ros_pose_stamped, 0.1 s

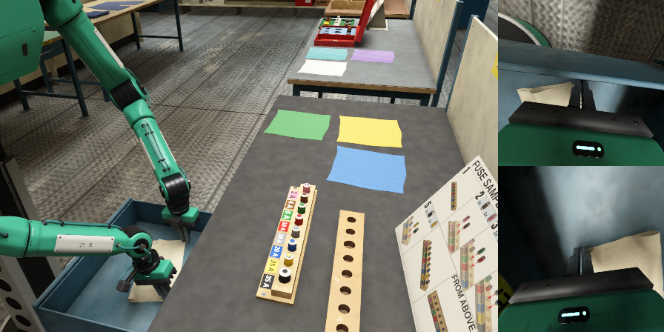R 503 -66 679, 31 1 -95, -95 -3 -31, 4. L 449 167 676, 6 0 -100, 100 1 6, 3. Base. Camera 947 -659 1555, -26 80 -54, 96 29 -3
right_pose: {position: {x: 0.5035, y: -0.0664, z: 0.6794}, orientation: {x: -0.708, y: 0.689, z: -0.109, w: 0.111}}
right_gripper: {position: 0.0040}
left_pose: {position: {x: 0.4489, y: 0.1675, z: 0.6764}, orientation: {x: 0.704, y: 0.709, z: 0.020, w: 0.021}}
left_gripper: {position: 0.0035}
base: {forward: 0.0000, left: 0.0000, turn_left: 0.000}

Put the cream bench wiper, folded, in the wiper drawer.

right_pose: {position: {x: 0.5022, y: -0.0667, z: 0.6994}, orientation: {x: -0.705, y: 0.692, z: -0.109, w: 0.111}}
right_gripper: {position: 0.0070}
left_pose: {position: {x: 0.4491, y: 0.1671, z: 0.6964}, orientation: {x: 0.704, y: 0.709, z: 0.019, w: 0.018}}
left_gripper: {position: 0.0067}
base: {forward: -0.0001, left: -0.0002, turn_left: 0.000}
